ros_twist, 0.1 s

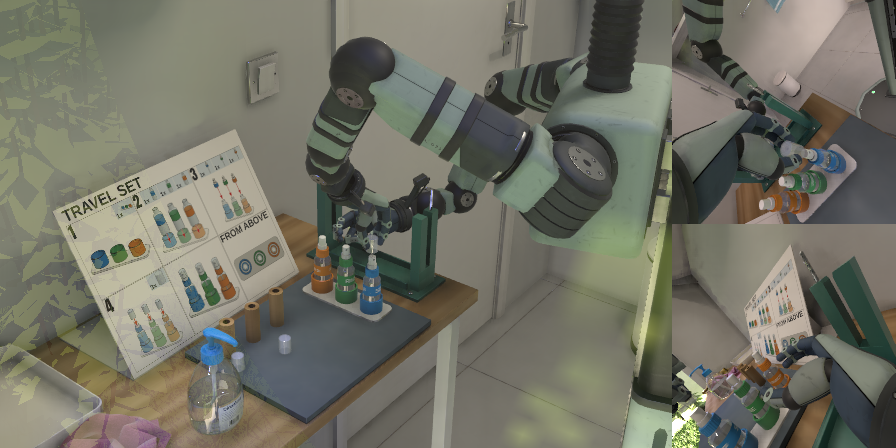R 476 -92 99, -6 100 -4, 100 6 0, 40, tips 13 13 104, 20 66 105, 5 66 105, -8 34 55. L 407 5 155, 0 1 -100, 36 93 1, 14, tips 13 -26 104, 20 -53 105, 5 -52 105, -8 -36 47. Base. Camera -63 1332 953, 33 -81 -48, -93 -37 0

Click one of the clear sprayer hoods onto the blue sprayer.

right_twist: {linear: {x: 0.000, y: 0.000, z: 0.000}, angular: {x: 0.00, y: 0.00, z: 0.00}}
right_gripper: {position: 0.040}
right_thumb: {thumb_x: 0.000, thumb_y: 0.000, thumb_z: 0.000}
right_index: {index_x: 0.000, index_y: 0.000, index_z: 0.000}
right_middle: {middle_x: 0.000, middle_y: 0.000, middle_z: 0.000}
right_ring: {ring_x: 0.000, ring_y: 0.000, ring_z: 0.000}
left_twist: {linear: {x: -0.007, y: 0.010, z: -0.049}, angular: {x: -0.07, y: -0.02, z: -0.02}}
left_gripper: {position: 0.000}
left_thumb: {thumb_x: 0.000, thumb_y: 0.000, thumb_z: 0.000}
left_index: {index_x: 0.000, index_y: 0.000, index_z: 0.000}
left_middle: {middle_x: 0.000, middle_y: 0.000, middle_z: 0.000}
left_ring: {ring_x: 0.000, ring_y: 0.000, ring_z: 0.000}
cmd_vel: {linear: {x: 0.000, y: 0.000}, angular: {z: 0.00}}
